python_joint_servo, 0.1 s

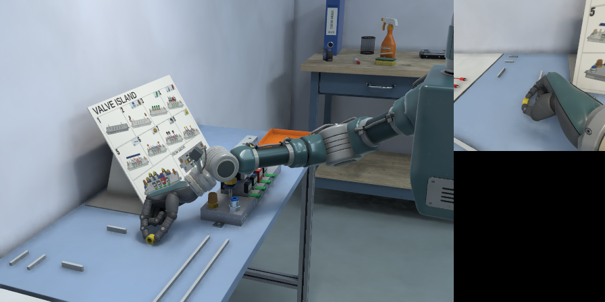R joints 53 26 -65 83 56 -35 60, 629 88 19, -6 71 -70, 100 9 1, 5, tips 15 32 124, 16 60 125, 6 43 69, -10 40 61, -21 39 55. Torso joints 633. Base. Camera 51 859 556, 42 -84 -34, -89 -45 -1
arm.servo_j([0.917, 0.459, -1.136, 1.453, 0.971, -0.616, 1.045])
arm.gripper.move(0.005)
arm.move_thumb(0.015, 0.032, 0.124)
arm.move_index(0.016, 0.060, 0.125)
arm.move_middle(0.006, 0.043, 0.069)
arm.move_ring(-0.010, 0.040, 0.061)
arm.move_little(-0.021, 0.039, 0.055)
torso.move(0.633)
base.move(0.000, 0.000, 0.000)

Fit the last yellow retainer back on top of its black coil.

arm.servo_j([0.917, 0.460, -1.136, 1.455, 0.971, -0.617, 1.045])
arm.gripper.move(0.000)
arm.move_thumb(0.016, 0.040, 0.122)
arm.move_index(0.017, 0.053, 0.123)
arm.move_middle(0.006, 0.043, 0.066)
arm.move_ring(-0.010, 0.041, 0.059)
arm.move_little(-0.020, 0.040, 0.053)
